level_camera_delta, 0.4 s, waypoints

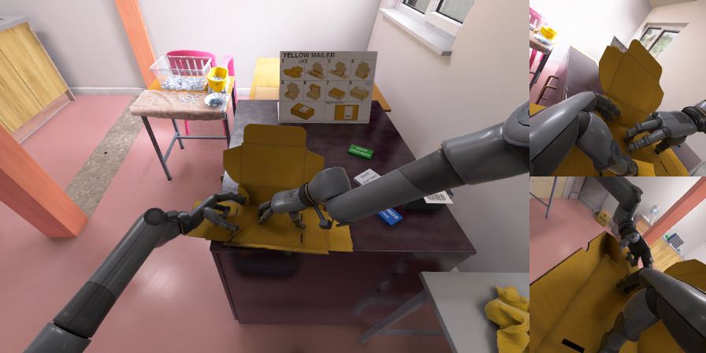R 49 601 394, -4 100 7, -98 -5 20, 96, tips 16 -17 118, 29 107 123, 6 107 125, -13 40 67. L -79 568 403, 96 26 -11, -12 0 -99, 80, tips 17 2 124, 28 -94 125, 6 -95 124, -13 -40 67. Base. Head 0 46. Camera 1476, 0 72 70, 100 0 0

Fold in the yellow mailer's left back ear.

R502507501499501497500t500500501i500500500m500495501r500500500 L472499505500500500489t500492501i500502500m500504500r500500498 B500500500
